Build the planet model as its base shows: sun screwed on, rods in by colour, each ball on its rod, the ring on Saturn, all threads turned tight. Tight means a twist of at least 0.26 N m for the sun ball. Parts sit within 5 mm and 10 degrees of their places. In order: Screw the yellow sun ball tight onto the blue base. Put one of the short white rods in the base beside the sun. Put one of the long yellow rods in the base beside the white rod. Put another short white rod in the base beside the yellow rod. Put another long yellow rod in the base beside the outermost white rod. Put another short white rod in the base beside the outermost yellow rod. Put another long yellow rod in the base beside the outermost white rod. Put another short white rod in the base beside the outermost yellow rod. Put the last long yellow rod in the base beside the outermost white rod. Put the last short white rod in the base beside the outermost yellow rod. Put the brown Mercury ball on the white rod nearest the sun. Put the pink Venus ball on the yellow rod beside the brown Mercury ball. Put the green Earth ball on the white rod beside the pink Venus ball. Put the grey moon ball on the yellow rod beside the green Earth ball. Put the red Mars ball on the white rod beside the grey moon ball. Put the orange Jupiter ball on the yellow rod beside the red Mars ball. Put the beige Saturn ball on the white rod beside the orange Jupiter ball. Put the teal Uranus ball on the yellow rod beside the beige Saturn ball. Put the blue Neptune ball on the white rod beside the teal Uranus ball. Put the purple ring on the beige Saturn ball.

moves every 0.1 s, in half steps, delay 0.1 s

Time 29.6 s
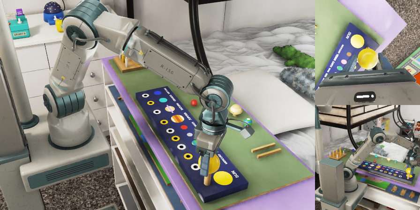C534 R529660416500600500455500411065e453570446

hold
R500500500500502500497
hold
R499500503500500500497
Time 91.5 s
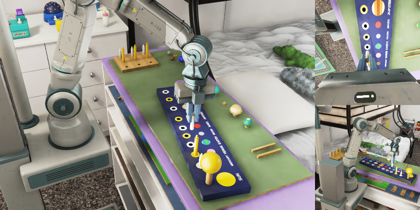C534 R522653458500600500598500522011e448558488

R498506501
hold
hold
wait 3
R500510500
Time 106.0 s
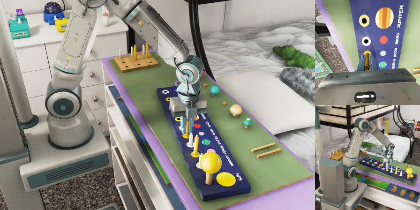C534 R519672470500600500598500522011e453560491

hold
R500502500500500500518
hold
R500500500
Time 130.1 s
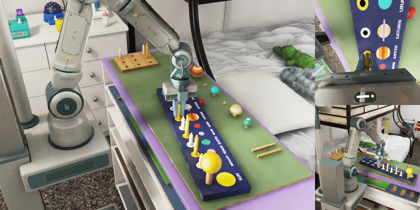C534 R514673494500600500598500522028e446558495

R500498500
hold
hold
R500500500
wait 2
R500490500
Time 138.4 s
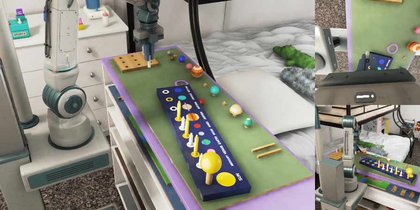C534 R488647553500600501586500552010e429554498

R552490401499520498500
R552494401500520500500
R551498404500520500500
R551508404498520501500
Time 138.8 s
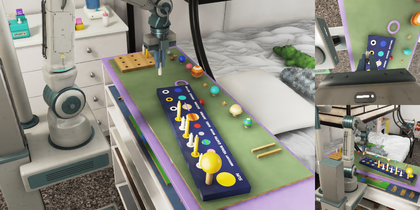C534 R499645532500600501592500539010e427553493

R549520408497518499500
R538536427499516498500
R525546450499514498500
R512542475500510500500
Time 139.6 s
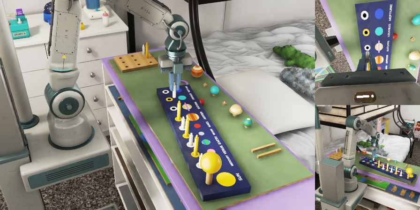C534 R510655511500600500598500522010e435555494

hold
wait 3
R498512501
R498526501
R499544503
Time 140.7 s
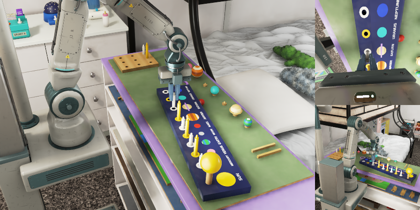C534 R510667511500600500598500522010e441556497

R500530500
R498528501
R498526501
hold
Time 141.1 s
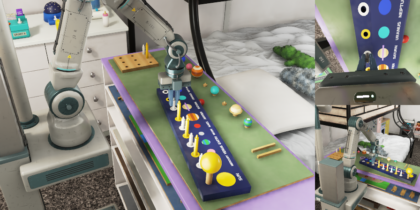C534 R510672511500600500598500522010e444557498

hold
hold
R500508500
R500502500
hold
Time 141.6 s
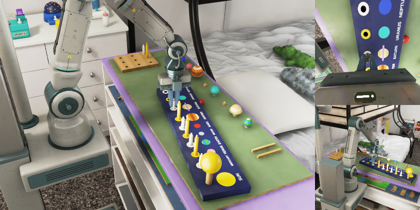C534 R510673511500600500598500522010e444557498

R498500501500500500519
hold
R500500500
hold
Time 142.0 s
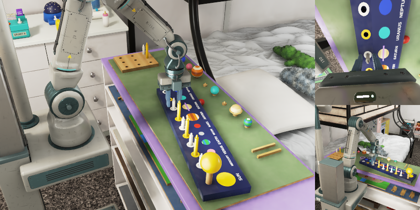C534 R510673511500600500598500522029e444557498

hold
R500500500
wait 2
R500490500
R498476501
R498452508
R497432517
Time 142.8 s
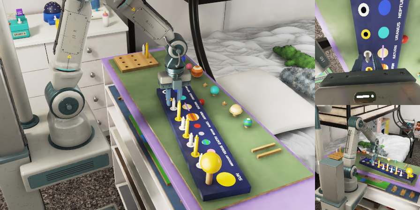C534 R510670511500600500598500522029e443557498

R492422539
R486422562
R481434584
R479450595
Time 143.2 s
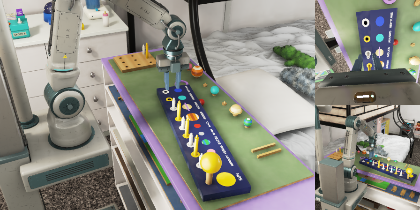C534 R508655519500600500598500522029e435555495

R476466602
R474474606
R473484609
R473490609
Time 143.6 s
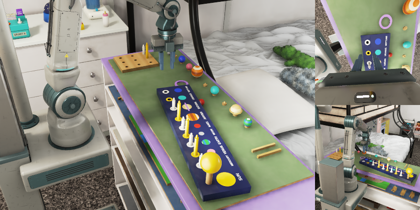C534 R503647539500600500598500522029e433555499

R475492608
R475492608
R473494609
R473494609500500500500
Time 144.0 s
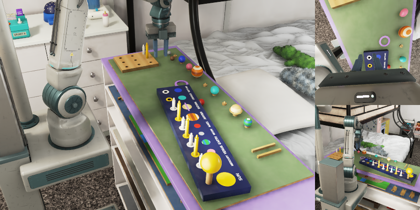C534 R498645562500600500598500522029e437557507

R475494608
R475494608
R473496609
R473496609e524532561
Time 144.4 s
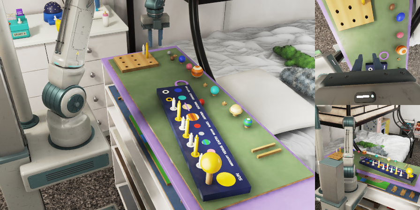C534 R493643585500600500598500522029e441561518

R475500610
R477506606
R476516605
R475526600
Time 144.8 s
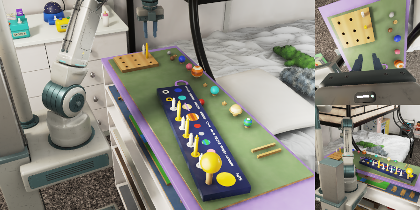C534 R487643608500600500598500522029e446569532

R481540580
R488550554
R496544527
R498532508
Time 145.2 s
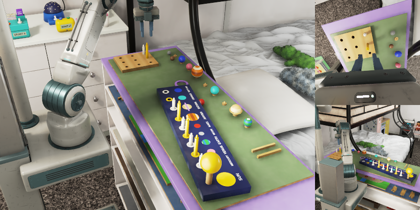C534 R483651625500600500598500522029e447579546

R500516500
hold
hold
hold
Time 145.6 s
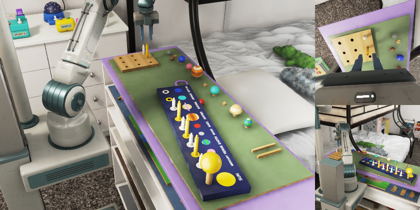C534 R483655626500600500598500522029e448580547

hold
R500510500
R502522499
R502544499
R501558497
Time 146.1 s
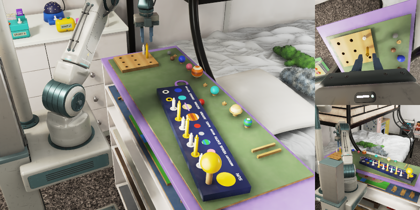C534 R483658626500600500598500522029e448581547

R499568498
R500564500
R500548500
R500530500
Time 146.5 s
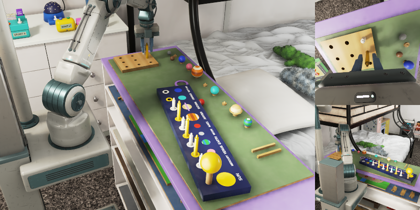C534 R483672626500600500598500522029e449584550

R499514498
hold
hold
R500498500500500500471
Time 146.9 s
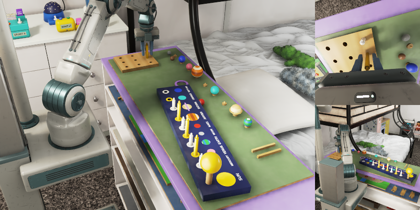C534 R483674626500600500598500522029e450585551

hold
hold
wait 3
R500490500
R499478498
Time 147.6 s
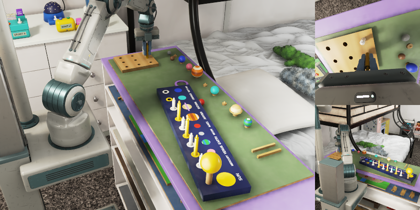C534 R483674626500600500598500522011e450585551

R501458494
R503444486
R509436463
R515436435e499450441
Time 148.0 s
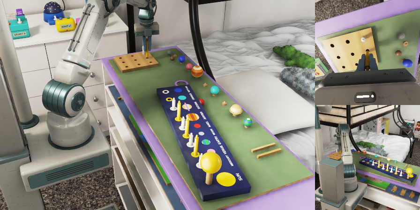C534 R484667625500600500598500522011e449582548

R522446414
R525456404
R523468401
R524472398
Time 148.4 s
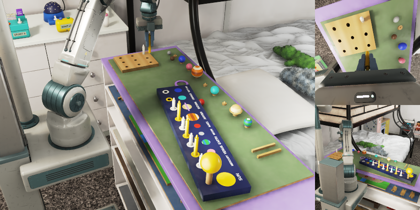C534 R488655609500600500598500522011e447571535

R524478395
R525480397
R525482397
R525482397
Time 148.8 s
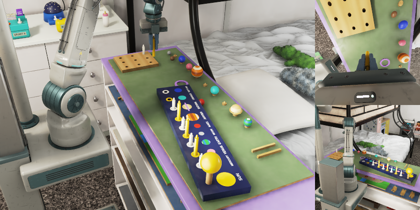C534 R492651587500600500598500522011e444562520

R524484395
R524484395
R525484397
R525486397
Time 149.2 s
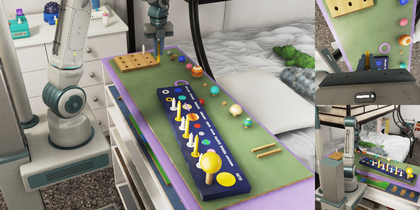C534 R497647565500600500598500522011e439557508

R527492396
R526496394
R525506397
R523518404
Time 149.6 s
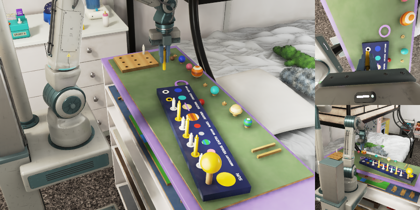C534 R503645544500600500598500522011e434555499

R518534426
R513544451
R506540477
R502530492
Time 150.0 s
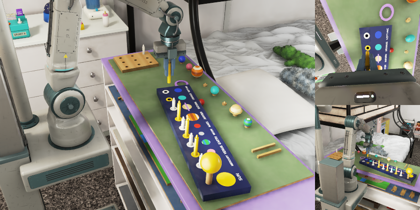C534 R506651528500600500598500522011e434555496

R499514498
hold
R500500500
hold
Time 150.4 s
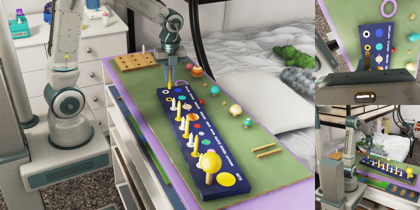C534 R507655526500600500598500522011e435555497

hold
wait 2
R501510502
R499524503
R499544503
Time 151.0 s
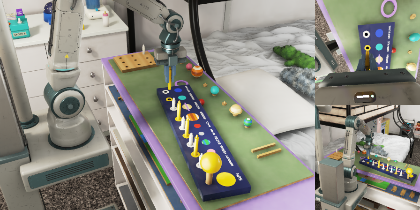C534 R507657527500600500598500522011e436555497

R500556500
R500552500
R500540500
R500532500
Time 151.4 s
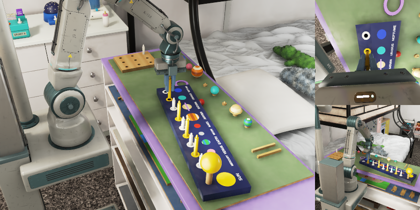C534 R507667527500600500598500522011e441556500

R500530500
R500528500
R500526500
R500518500
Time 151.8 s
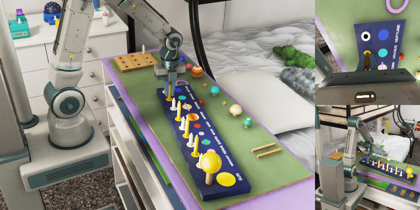C534 R507672527500600500598500522011e444558502

hold
hold
R500506500
R500502500
R500500500
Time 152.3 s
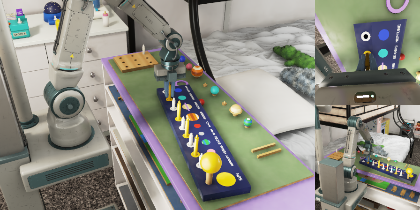C534 R507672527500600500598500522011e444558502

R500500500500500500518
hold
hold
hold
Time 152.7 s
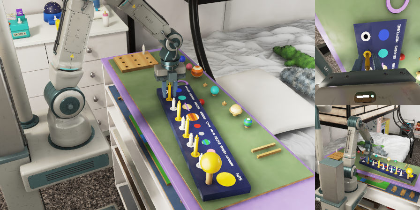C534 R507672527500600500598500522029e444558502

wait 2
R500488500
R500474500500498500500
R499452503500494500500
R499432506500488500500
R498410511500484500500
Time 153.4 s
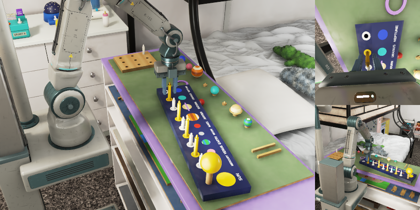C534 R507667527500600500597500524029e441557500

R496400519500482500500
R491400537500482500500
R486412555500482500500
R480440578501480502500
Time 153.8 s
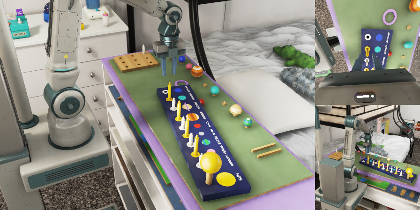C534 R506648531500600500594500535029e433554496

R476466595501480502500
R475492603500480500500
R474506606500482500500
R472512607500482500500
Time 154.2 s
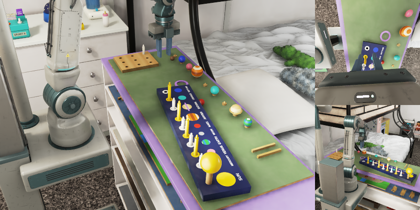C534 R501639550500600500588500548029e433555500

R472512607500482500500
R471512608500480500500
R472512607501480502500
R472512607501480502500
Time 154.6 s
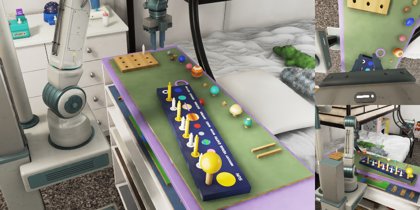C534 R495641572500600499580500560029e439558510

R472512607502482499500
R472512607502482499500
R472512607502480499500
R472512607500480500500
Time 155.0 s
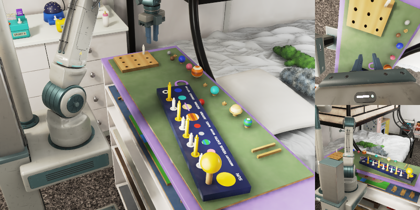C534 R490644594500600500571500570029e444564523

R472512607501480502500
R471514605501482502500
R473518604502482499500
R475530600502482499500
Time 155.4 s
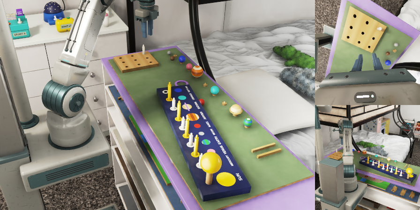C534 R485646614500600500562501579029e448574538

R479544591502480499500
R485558565500482500500
R489562541500486500500
R494552516
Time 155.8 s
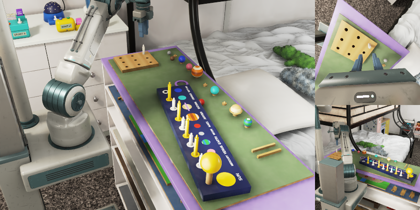C534 R479655635500600499549500587029e450587553

R499534506503496501500
R502514499
hold
R499500498
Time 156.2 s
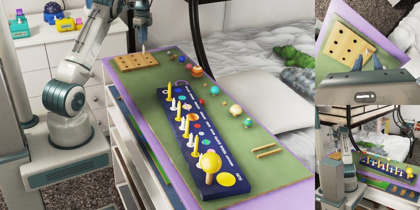C534 R479662638500600500546500589029e451591556

hold
hold
hold
R500510500
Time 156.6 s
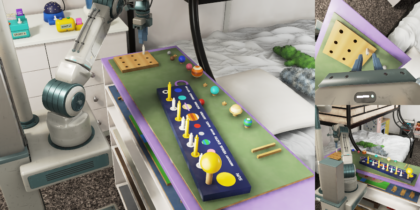C534 R479663638500600500546500589029e450590555

R502522499e508506502
R501540497e511510502
R501552497
R499546498
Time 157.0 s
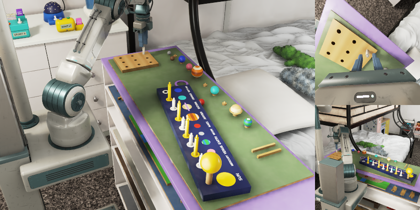C534 R479669637500600500546500589029e452591556

R500530500
R500514500
hold
hold
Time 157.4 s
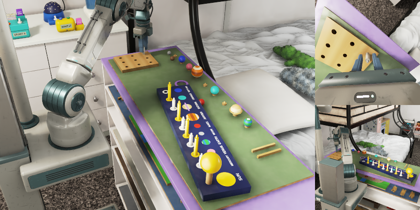C534 R479674637500600500546500589029e452593557

R499498498500500500471
hold
hold
R502500499
